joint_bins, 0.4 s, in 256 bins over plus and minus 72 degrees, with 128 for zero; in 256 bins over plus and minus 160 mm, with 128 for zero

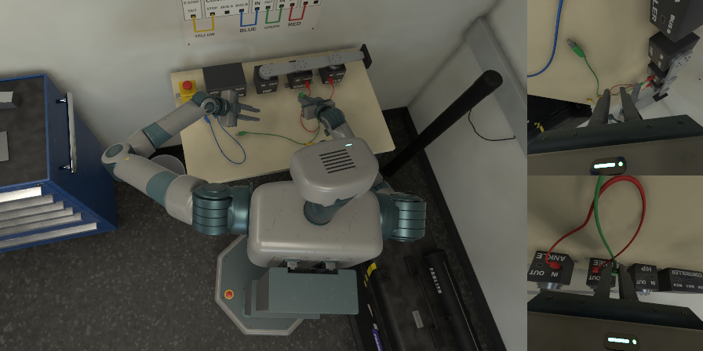R joints 21 17 -34 101 15 -58 19, 703 -75 60, 72 32 -62, -37 93 6, 15. L joints 39 50 -57 108 84 -45 -61, 575 127 118, 23 -74 -63, 94 0 34, 24. Torso joints 852. Base. Camera -160 185 1395, 35 -7 -93, 2 -100 8

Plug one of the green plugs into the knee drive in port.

131 123 127 118 121 131 130 0 120 138 131 126 140 129 138 47 128 128 128 128
